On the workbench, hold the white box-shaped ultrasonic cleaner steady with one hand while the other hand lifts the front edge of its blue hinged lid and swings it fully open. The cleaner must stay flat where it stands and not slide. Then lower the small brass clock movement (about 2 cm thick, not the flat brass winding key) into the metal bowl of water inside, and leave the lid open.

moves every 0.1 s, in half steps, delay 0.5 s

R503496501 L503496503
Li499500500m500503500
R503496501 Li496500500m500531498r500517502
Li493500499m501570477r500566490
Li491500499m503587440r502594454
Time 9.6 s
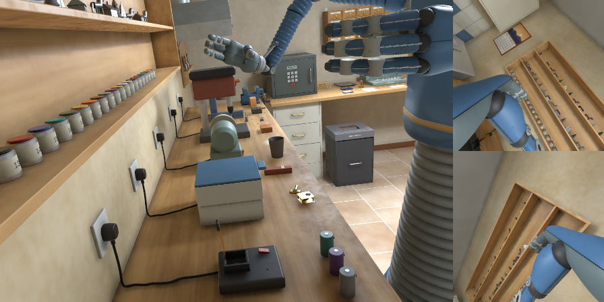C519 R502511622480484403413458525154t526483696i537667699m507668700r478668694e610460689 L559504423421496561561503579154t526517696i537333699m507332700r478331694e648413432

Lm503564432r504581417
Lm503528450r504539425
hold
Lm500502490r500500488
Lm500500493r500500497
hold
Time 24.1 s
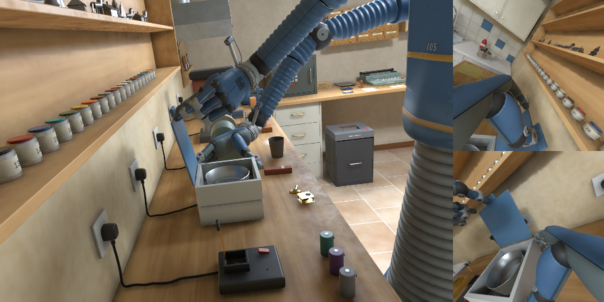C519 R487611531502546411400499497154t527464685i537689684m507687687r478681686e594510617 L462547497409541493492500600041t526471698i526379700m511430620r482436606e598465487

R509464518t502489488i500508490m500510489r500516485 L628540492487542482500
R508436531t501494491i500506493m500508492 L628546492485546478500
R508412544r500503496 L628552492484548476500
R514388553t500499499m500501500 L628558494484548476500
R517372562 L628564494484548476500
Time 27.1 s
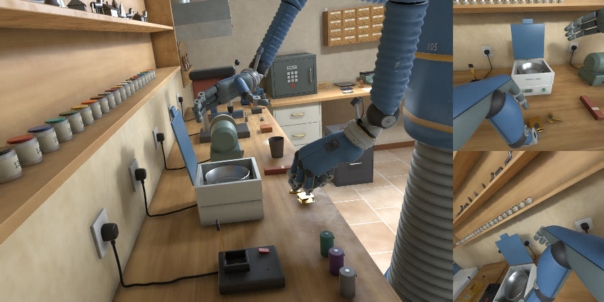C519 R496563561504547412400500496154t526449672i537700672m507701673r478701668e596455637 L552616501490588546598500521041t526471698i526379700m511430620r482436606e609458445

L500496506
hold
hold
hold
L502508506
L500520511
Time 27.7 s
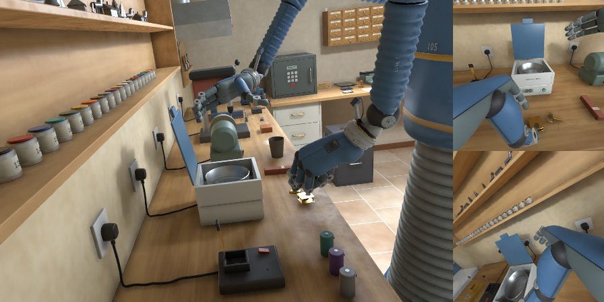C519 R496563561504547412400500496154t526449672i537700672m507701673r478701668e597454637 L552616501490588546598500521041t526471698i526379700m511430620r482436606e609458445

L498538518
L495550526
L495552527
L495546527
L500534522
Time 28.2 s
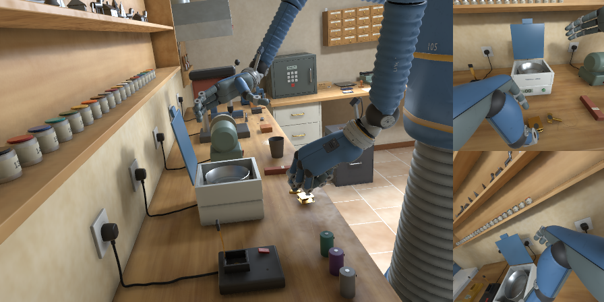C519 R496563561504547412400500496154t526449672i537700672m507701673r478701668e597454637 L551617502490588546598500521041t526471698i526379700m511430620r482436606e609459446

L499522515
hold
hold
R504496500
hold
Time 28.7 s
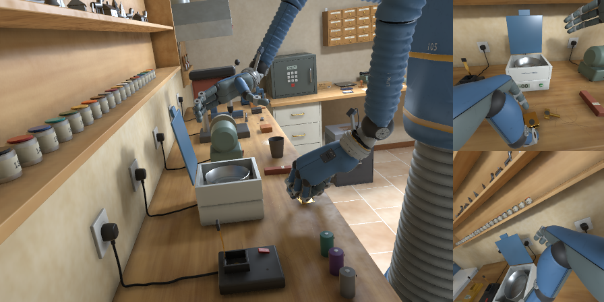C519 R496563561504547412400500496154t526449672i537700672m507701673r478701668e597454637 L550626506490588546598500521041t526471698i526379700m511430620r482436606e605468450

hold
Lt500488500i501509500
Lt500485500i501512500
Lt500485500i501512500
Lt500488500i501512500
Lt500500499i500501500
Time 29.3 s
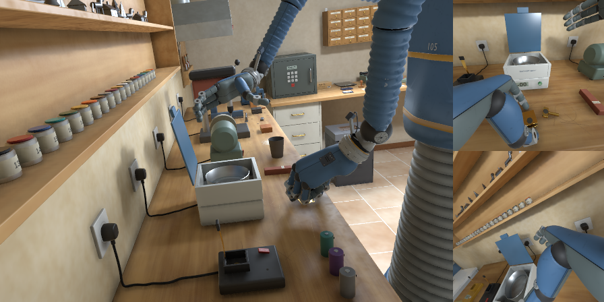C519 R496563561504547412400500496154t526449672i537700672m507701673r478701668e597454637 L550628507490588546598500521041t526471698i526379700m511430620r482436606e604469451

Lt501495498i501506498m500500498r500499498
Lt501489497i501512497m500501495r500500495
Lt502483496i502515496
Lm500501495r500500495
Li502515497m500500495r500500495
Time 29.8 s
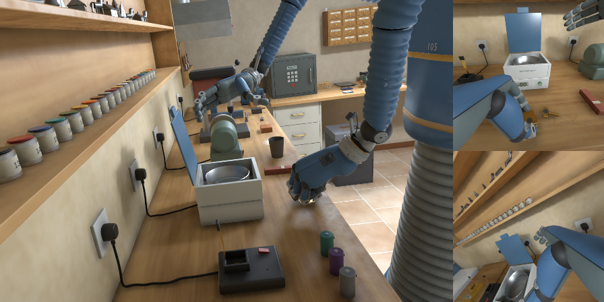C519 R496563561504547412400500496154t526449672i537700672m507701673r478701668e597454637 L550628507490588546598500521021t526457699i528390701m511430620r482436606e604469451

Lm500500495
R503496503 Lm500500495r500499496
Lm500500495r500499496
hold
Lm500500495r500499496
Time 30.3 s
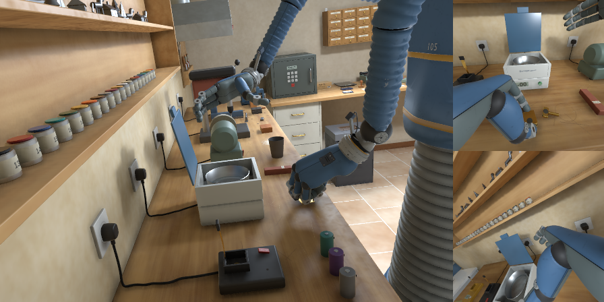C519 R496563561504547412400500496154t526449672i537700672m507701673r478701668e597454637 L550628507490588546598500521019t527456698i528391699m511431613r482435599e604469451

Le502510489
Lm500499497r500498497e509516469
Lm500498498r500498498e518528442
Le524536429
Le528540423
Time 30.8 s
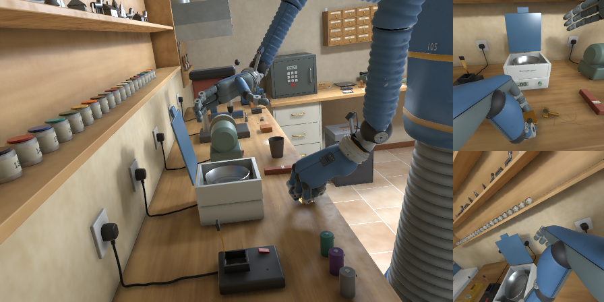C519 R496563561504547412400500496154t526449672i537700672m507701673r478701668e597454637 L550628507490588546598500521019t527456698i528391700m511431606r482434594e604469451

Le531544424
Le535548423
Le534550427
Le537554428
Le536552433
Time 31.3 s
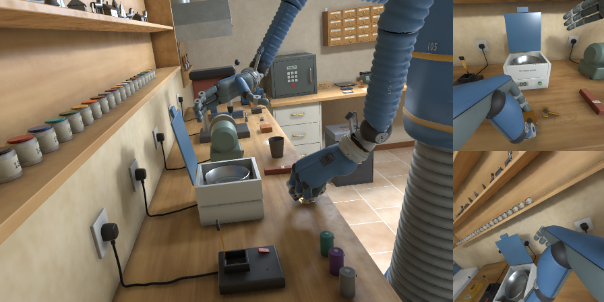C519 R496563561504547412400500496154t526449672i537700672m507701673r478701668e597454638 L550628507490588546598500521020t527456698i528391700m511429602r482432590e607472442

Le538558436
Le537554441
L503494501e533552451
L503486501t501485497m500499499r500499500e526532462
L501472504e516508479
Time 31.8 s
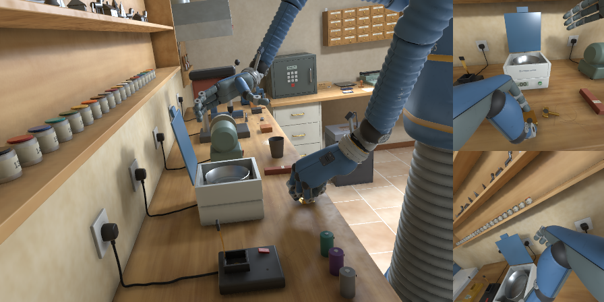C519 R496563561504547412400500496154t526449672i537700672m507701673r478701668e597454638 L550628507490589545598500521020t527456698i528391700m511429602r482432590e614480429

L497448503e509478490
L493422505500498500500
L485392506497494499500
L472370506495490498500
L458360507492484495500
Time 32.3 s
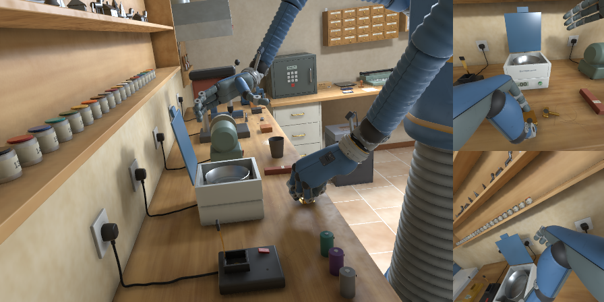C519 R496563561504547412400500496154t526449672i537700672m507701673r478701668e597454638 L550627507490588546598500521021t526456698i528391700m511428601r482431590e620486419

L438358506489478493500
L417366506486474490500e463336634
L398380507481470490500e458346666
L379400508479468491500e452364696
L364418509479466491500e451390720
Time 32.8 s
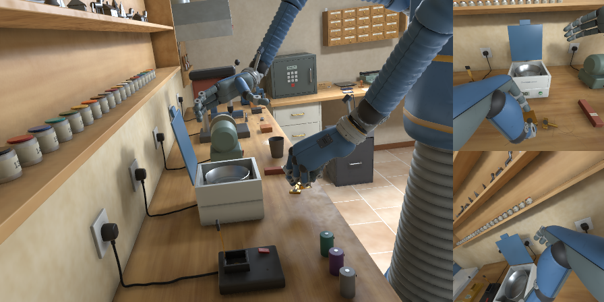C519 R496563561504547412400500496154t526449672i537700672m507701673r478701668e597454638 L546610508488589545597500526021t526456698i528391700m511428601r482431590e621470421

L358440509480466493500e448432719
L354458511480466493500e448472717
L351480514479466495500e445518703
R504496500 L351500514479468495500e441562677
L361518517482472498500
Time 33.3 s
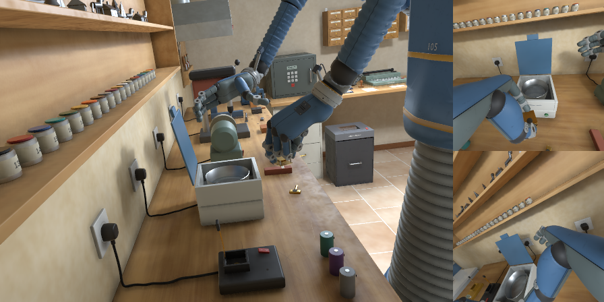C519 R496563561504547412400500496154t526449672i537700672m507701673r478701668e597454637 L528590508487593535590497543021t526456698i528391700m511428601r482431590e615443446

L379530514485476499500
L408532511488484502500
L438528505
L465516503496494506500
hold
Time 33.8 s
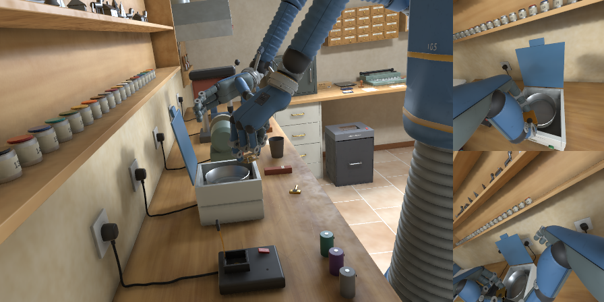C519 R496563562503547412400500496154t526449672i537700672m507701673r478701668e597454637 L501588508488597521579496561021t526456698i528391700m511428601r482431590e606443478

hold
hold
hold
hold
L502508499
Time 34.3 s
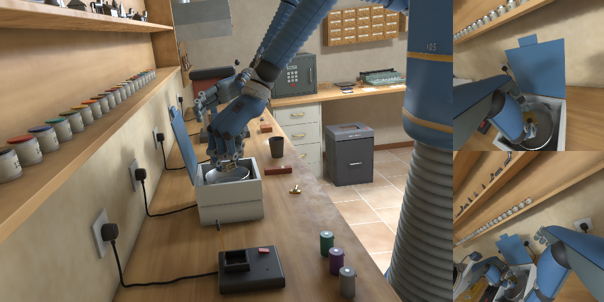C519 R496563562503547412400500496154t526449672i537700672m507701673r478701668e597454638 L488594509488598516574498567021t526456698i528391700m511428601r482431590e601455485

L503520501
R504496500 L503540501
L503554501
L503562501
L503558501
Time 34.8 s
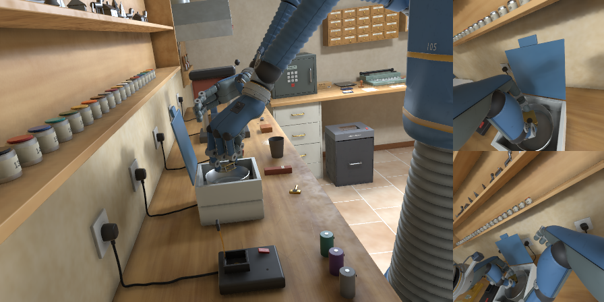C519 R496563562504547412400500496154t526449672i537700672m507701673r478701668e597454638 L487594509486598516574500567021t526456698i528391700m511428601r482431590e601455487

L504546500
L504534500
L506522500
R504496499 L504514500
Lt501483496i502516496
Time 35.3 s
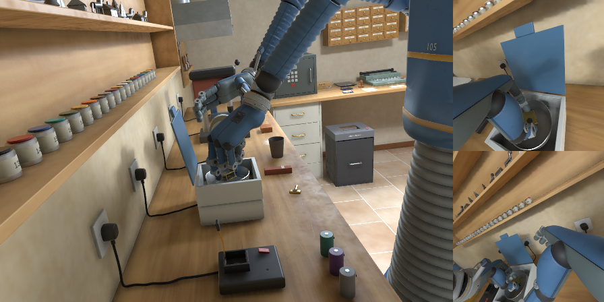C519 R496563562503547412400500496154t526449672i537700672m507701673r478701668e597454638 L487603509487598516574499567021t526456698i528391700m511428601r482431590e599463488

hold
hold
hold
Lt502486497i502514497m500500501r500501501
Lt501494499i501507499m500502508r500503507
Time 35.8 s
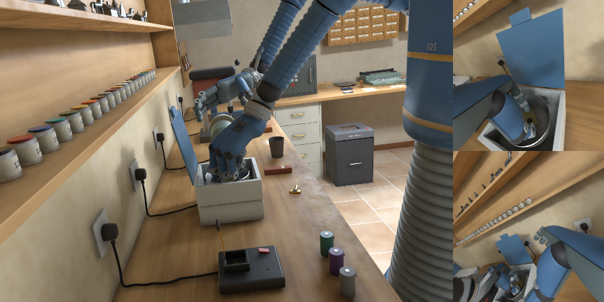C519 R496563562504547412400500496154t526449672i537700672m507701673r478701668e597454638 L487608509486598516574500567021t526456698i528391700m511428601r482431590e598467489

Lt501503500i500499500m500499512r500502508
Lt500506500i499496500m500501515r500504512
Lt500506500r500502510
Lt500505500m499502506r500501508
Lt500502500m499500503
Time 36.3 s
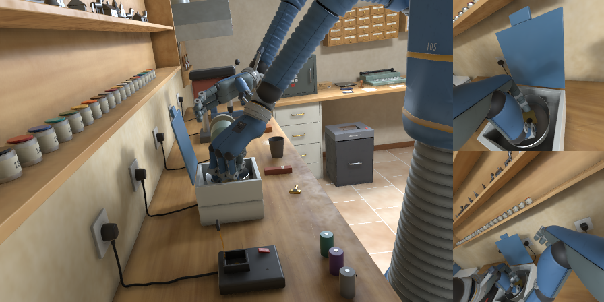C519 R496563562504547412400500496154t526449672i537700672m507701673r478701668e597454637 L487609509486598516574500567021t526457698i528391700m511429603r482432592e598467489

Lr500500501
L506494498t500499500
L504486499i500501500m500500501
L504472499
L504450500
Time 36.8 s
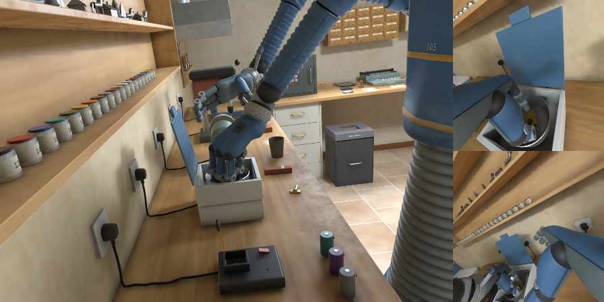C519 R496563562504547412400500496154t526449672i537700672m507701673r478701668e597454638 L487609509486598516574500567029t526464698i527387700m510430619r482435607e598467489

L506424500501500502500e507468491
R504496500 L510398498503500503500e514444486
L522380496509500507500e523418476
L536366495513502512500e535398463
L558362491518502514500e546384453
L583368488519502516500e556382438
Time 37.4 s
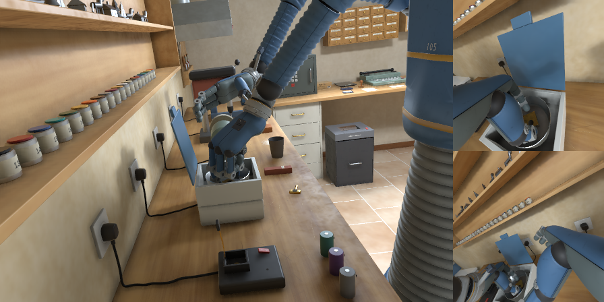C519 R496563561504547412400500496154t526449672i537700672m507701673r478701668e597454638 L487604509486598516574500567028t526463698i527387700m511430619r482435606e599463488

L609382482521500516500e562392415
L630400481520500514500e564410388
L642420480519500512500
L645436481519502510500
L632450486518502508500
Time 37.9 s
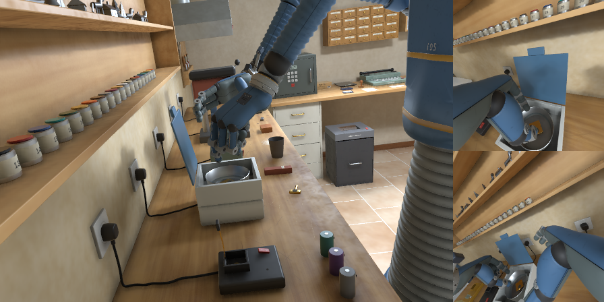C519 R496563562504546412400500496154t526449672i537700672m507701673r478701668e597454638 L492581509477595523574502567028t526463698i527387700m511430619r482436606e607440483

L607464489515502505500
L574476498
L542488499
L520494501503502497500
hold
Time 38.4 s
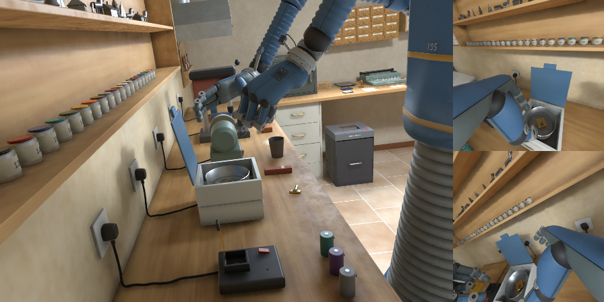C519 R496563561504547412400500496154t526449672i537700672m507701673r478701668e597454638 L515564506467588533574503567028t526463698i527387700m511430619r482436606e620425460

hold
hold
hold
hold
L504498500
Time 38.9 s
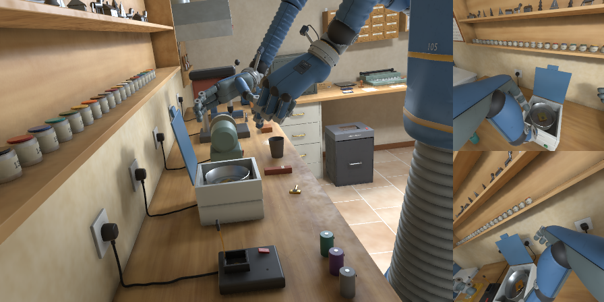C519 R496563561504547412400500496154t526449672i537700672m507701673r478701668e597455637 L524562505466586537574501567028t526463698i527387700m511430619r482436606e625423452

L504498500
hold
hold
L504496500
hold
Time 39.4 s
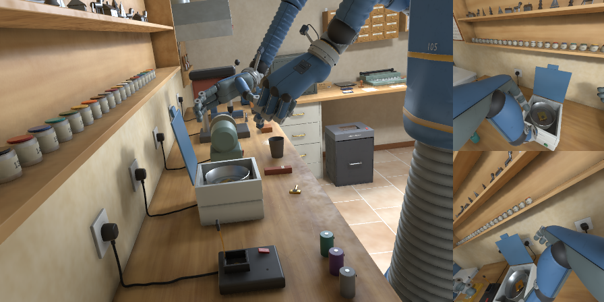C519 R496563561504547412400500496154t526449672i537700672m507701673r478701668e597454637 L525562505467587537575500567028t526463698i527387700m511430619r482436606e625423452

hold
hold
hold
hold
hold
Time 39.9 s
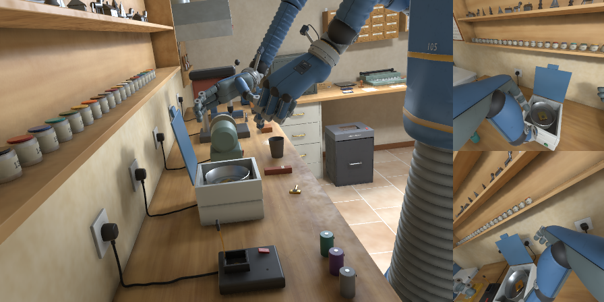C519 R496563561504547412400500496154t526449672i537700672m507701673r478701668e597454637 L525562505467587537575500567028t526463698i527387700m511430619r482436606e625423452

hold
hold
hold
hold
hold
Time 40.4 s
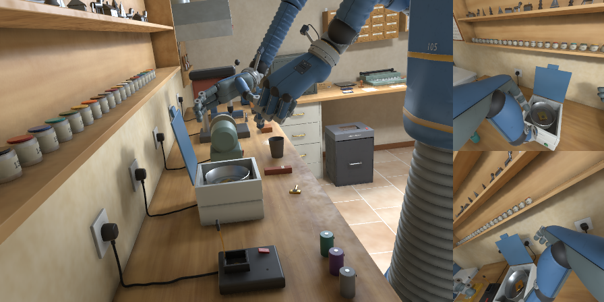C519 R496563561504547412400500496154t526449672i537700672m507701673r478701668e597454637 L525562505467587537575500567028t526463698i527387700m511430619r482436606e625423452

hold
hold
hold
hold
hold
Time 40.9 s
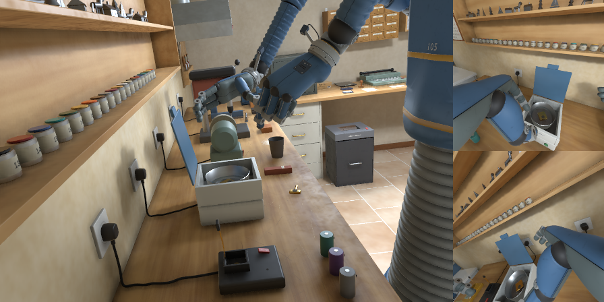C519 R496563561504547412400500496154t526449672i537700672m507701673r478701668e597454637 L525562505467587537575500567028t526463698i527387700m511430619r482436606e625422452

hold
hold
hold
hold
hold
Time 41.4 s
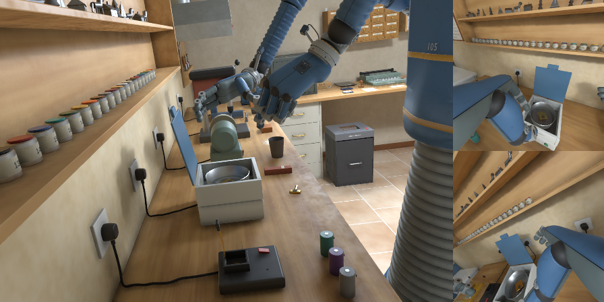C519 R496563561504547412400500496154t526449672i537700672m507701673r478701668e597454637 L525562505467587537575500567028t526463698i527387700m511430619r482436606e625422452

done
